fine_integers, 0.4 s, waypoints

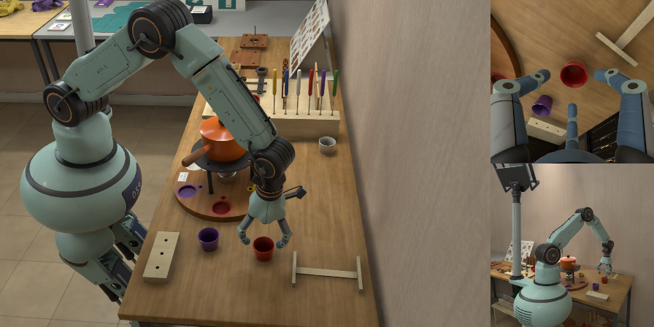R 473 -195 80, -9 6 -99, -1 -100 -6, 76, tips 0 -46 146, 40 23 146, -39 23 146. Base. Camera 518 -928 882, -9 78 -62, 100 9 -3
47300,-19480,8050,-30798,56,1333,7568,0,-4603,14616,3980,2304,14648,-3933,2288,14637,0,0,0

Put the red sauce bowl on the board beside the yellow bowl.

47160,-19574,3470,-30914,-53,1371,7582,0,-4630,14619,4007,2331,14651,-3961,2315,14640,1,0,0
